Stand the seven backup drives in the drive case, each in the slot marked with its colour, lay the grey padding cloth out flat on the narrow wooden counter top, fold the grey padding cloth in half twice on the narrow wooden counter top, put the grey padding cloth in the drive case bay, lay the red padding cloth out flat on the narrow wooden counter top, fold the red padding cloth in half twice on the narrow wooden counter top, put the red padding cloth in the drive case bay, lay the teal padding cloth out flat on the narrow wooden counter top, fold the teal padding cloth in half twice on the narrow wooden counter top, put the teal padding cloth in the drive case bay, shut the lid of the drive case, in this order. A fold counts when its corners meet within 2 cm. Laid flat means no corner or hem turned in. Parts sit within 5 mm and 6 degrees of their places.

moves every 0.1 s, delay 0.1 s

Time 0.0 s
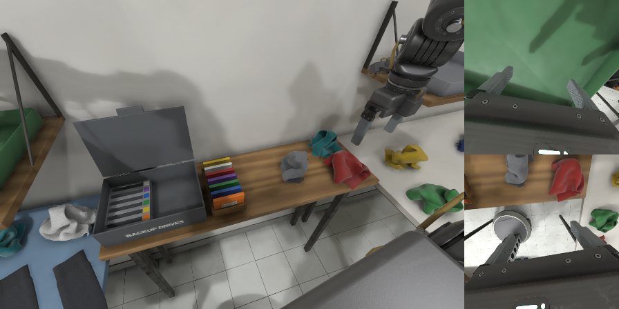C544 R591580352500600500591500541110e623494300 L360564307500600500591500541110e416490276 E476544

hold
E510497
E534490
E567481
E599472
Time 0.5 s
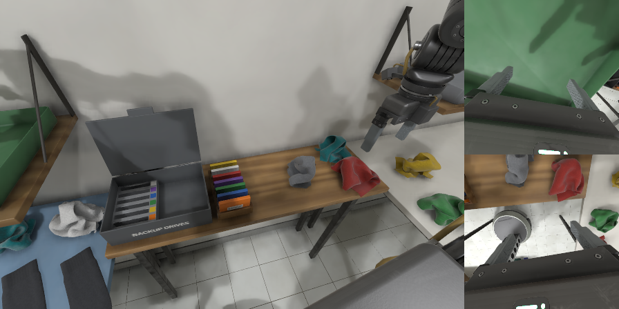C543 R600580345500600500594500534110e628495291 L366564317500600500594500534110e420490282 E480543

E619467
E622466
E608470
E579478
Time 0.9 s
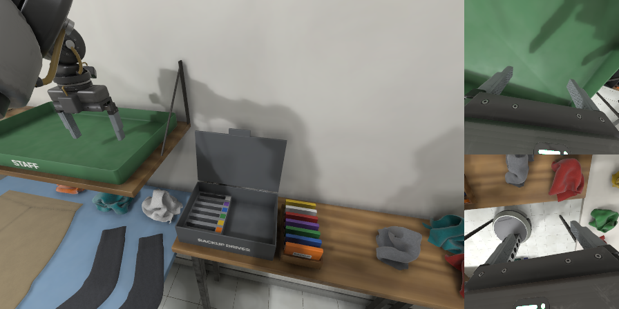C535 R642583284500600500599500486110e642498223 L423567369500600500599500487110e453493312 E508535

hold
hold
hold
hold
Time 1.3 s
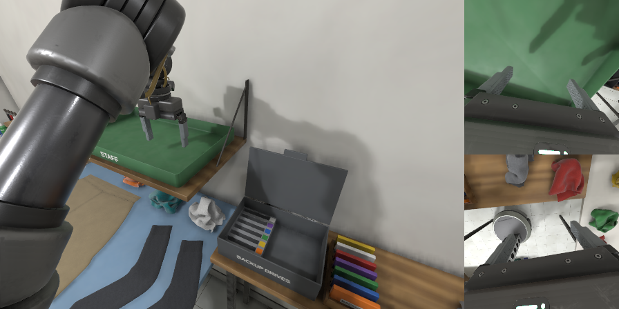C531 R651585253500600500594500466110e638499193 L454568381500600500594500466110e472495320 E520532

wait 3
R500499500 L500499500
R500495500e500495500 L500495500e500495500
R500490500e500490500 L500490500e500490500
R500484500e500484500 L499484500e500484500
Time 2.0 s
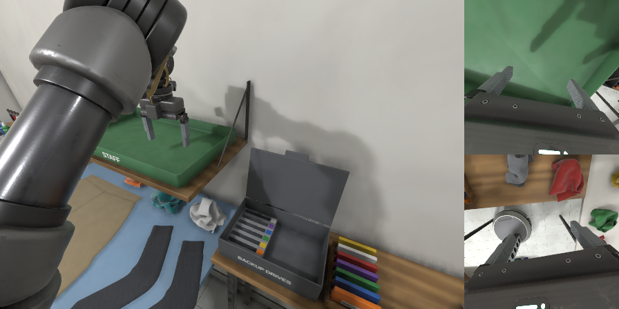C531 R651584252500600500594500466110e638499193 L454568381500600500594500466110e472495320 E520532

R499479499e500480500 L499479499e500480500
R499474500e499476500 L500474500e499476499
R500473500e498475500 L500473500e498475499
R500474500e498476500 L500475500e498477499
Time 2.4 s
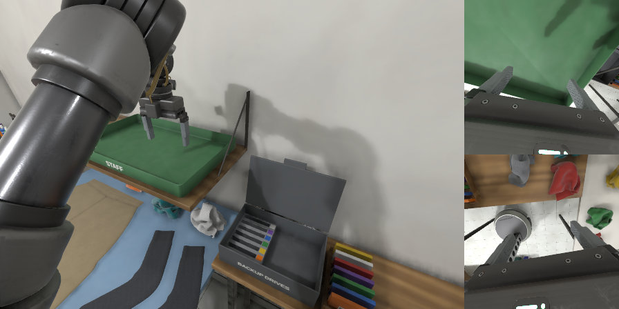C531 R651583252500600500594500466110e637500193 L454567381500600500594500466110e472495320 E520532

R500478500e500479500 L500478500e500479500
R500479500e500479500 L500479500e500479500
R500479500e500478500 L500478500e500478500
R500479500e500479500 L500480500e500479500
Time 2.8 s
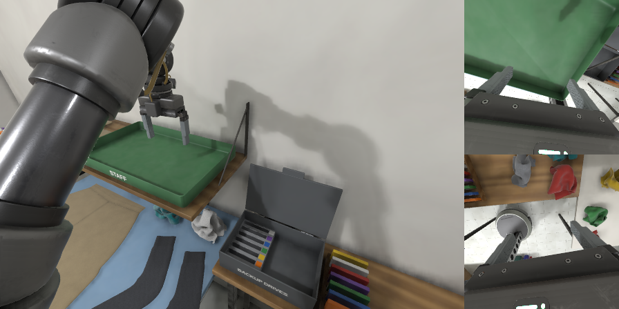C531 R651583252500600500594500466110e637499193 L454566381500600500594500466110e471495320 E520532

R500478500e500479500 L499479500e500479500
R500479500e500479500 L500479500e501479500
R500479500e500478500 L500478500e501478500
R500479499e500478500 L500479500e501478500
